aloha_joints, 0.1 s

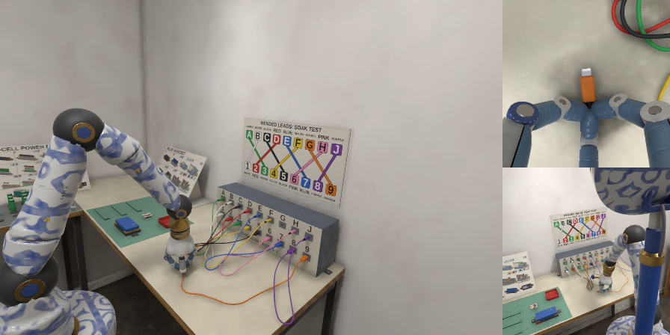R joints 2 15 -3 126 21 34 33, 442 14 4, 12 18 -98, 57 -82 -8, 0, tips 0 -7 136, 11 8 137, 1 3 133. Torso joints 425. Base. Camera 30 -677 561, 70 67 -24, 70 -71 6
[0.036, 0.267, -0.057, 2.207, 0.372, 0.592, 0.580, 0.00, 0.000, -0.007, 0.136, 0.011, 0.008, 0.137, 0.001, 0.003, 0.133, 0.425, 0.000, 0.000, 0.000]

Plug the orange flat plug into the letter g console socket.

[0.034, 0.278, -0.054, 2.207, 0.375, 0.583, 0.580, 0.00, 0.000, 0.000, 0.133, 0.002, 0.002, 0.133, 0.007, -0.004, 0.126, 0.425, 0.000, 0.000, 0.000]
